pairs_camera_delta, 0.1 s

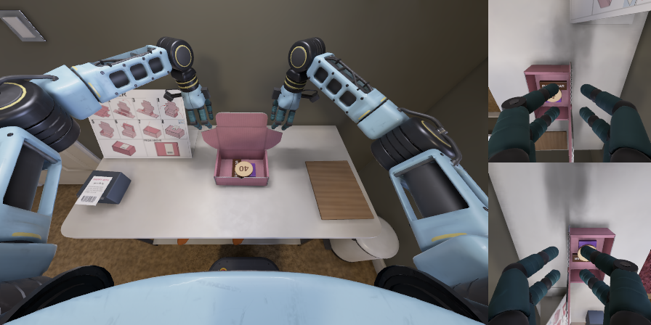R 124 -146 586, -14 55 82, -1 83 -56, 28, tips 18 -22 131, 19 22 131, -19 22 131, -19 -21 131. L -140 -149 587, 14 55 82, 1 -83 56, 28, tips 18 22 131, 19 -22 132, -19 -22 131, -19 22 131. Base. Head 0 55. Camera 635, 0 -57 -82

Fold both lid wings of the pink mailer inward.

R: position x=+0 y=+14 z=+21 grip=-12 thumb thumb_x=+0 thumb_y=+3 thumb_z=-2 index index_x=+0 index_y=-6 index_z=-2 middle middle_x=+0 middle_y=-6 middle_z=-2 ring ring_x=+0 ring_y=+5 ring_z=-2 | L: position x=+0 y=+15 z=+20 rotation rx=-0.1 ry=+0.3 rz=+0.4 grip=-13 thumb thumb_x=+0 thumb_y=-4 thumb_z=-1 index index_x=+0 index_y=+7 index_z=-2 middle middle_x=+0 middle_y=+7 middle_z=-2 ring ring_x=+0 ring_y=-6 ring_z=-2 | base forward=+0 left=+0 turn_left=+0.0 | head pan=-0.2 tilt=-0.1
